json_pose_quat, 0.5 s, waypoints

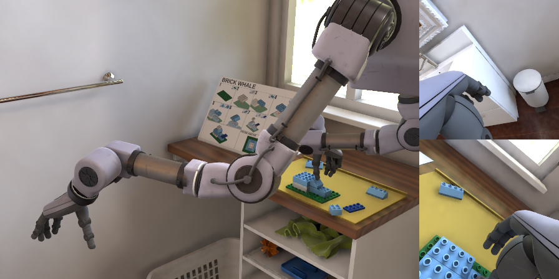R 228 -402 70, 1 1 -100, -40 -92 -1, 41, tips 14 19 123, 23 75 126, 5 75 125, -11 40 66, -27 38 59. L 594 423 154, 0 0 -100, -100 0 0, 96, tips 15 12 123, 26 -105 124, 5 -106 125, -16 -106 122, -40 -102 103. Base. Camera -148 1189 758, 43 -84 -34, -89 -46 1
{"right": {"position": [0.228, -0.402, 0.070], "rotation": [0.004, -0.979, 0.204, -0.005], "gripper": 0.041, "thumb": [0.014, 0.019, 0.123], "index": [0.023, 0.075, 0.126], "middle": [0.005, 0.075, 0.125], "ring": [-0.011, 0.040, 0.066], "little": [-0.027, 0.038, 0.059]}, "left": {"position": [0.594, 0.423, 0.154], "rotation": [0.000, 0.707, -0.707, 0.001], "gripper": 0.096, "thumb": [0.015, 0.012, 0.123], "index": [0.026, -0.105, 0.124], "middle": [0.005, -0.106, 0.125], "ring": [-0.016, -0.106, 0.122], "little": [-0.040, -0.102, 0.103]}, "base": [0.000, 0.000, 0.000]}

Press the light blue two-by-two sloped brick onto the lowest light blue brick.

{"right": {"position": [0.221, -0.397, 0.049], "rotation": [0.002, -0.979, 0.204, 0.001], "thumb": [0.016, 0.019, 0.125], "ring": [-0.012, 0.041, 0.065]}, "left": {"position": [0.593, 0.425, 0.153], "rotation": [0.000, 0.707, -0.707, 0.000]}}
